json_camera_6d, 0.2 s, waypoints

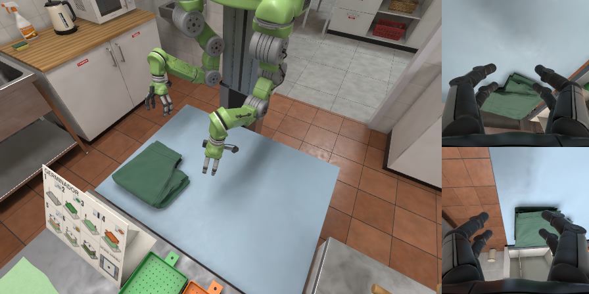R -321 -192 1148, -13 84 52, 86 35 -36, 89, tips 18 -53 147, 18 52 147, -18 52 147, -18 -53 147. L -43 74 943, -18 65 74, -14 73 -67, 65, tips 18 40 147, 18 -40 147, -18 -40 146, -18 40 146. Base. Camera 1764, 1 -64 -77
{"right": {"position": [-0.321, -0.192, 1.148], "rotation": [0.487, -0.404, 0.774, 0.864, 0.352, -0.359], "gripper": 0.089, "thumb": [0.018, -0.053, 0.147], "index": [0.018, 0.052, 0.147], "middle": [-0.018, 0.052, 0.147], "ring": [-0.018, -0.053, 0.147]}, "left": {"position": [-0.043, 0.074, 0.943], "rotation": [0.974, 0.226, 0.037, -0.142, 0.725, -0.674], "gripper": 0.065, "thumb": [0.018, 0.040, 0.147], "index": [0.018, -0.040, 0.147], "middle": [-0.018, -0.040, 0.146], "ring": [-0.018, 0.040, 0.146]}, "base": [0.000, 0.000, 0.000]}

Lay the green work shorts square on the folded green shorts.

{"done": true}
